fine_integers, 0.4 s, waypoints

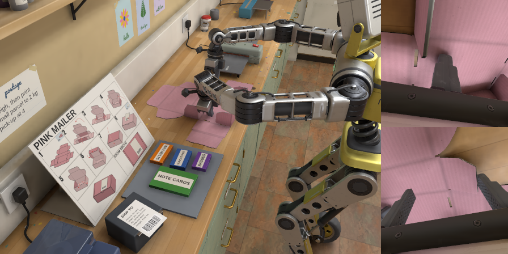R 590 -90 50, 1 16 -99, -3 -99 -16, 101. L 531 86 16, -1 -38 -93, -3 -93 38, 0. Base. Camera 132 1244 862, 31 -74 -60, -92 -39 0
59017,-8975,5011,-29843,401,-121,10087,53131,8598,1598,27553,-376,-87,0,0,0,0

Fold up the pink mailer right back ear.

58929,-10313,2011,-30603,357,-69,10002,53168,8671,810,27538,-429,-203,37,-3,-2,7
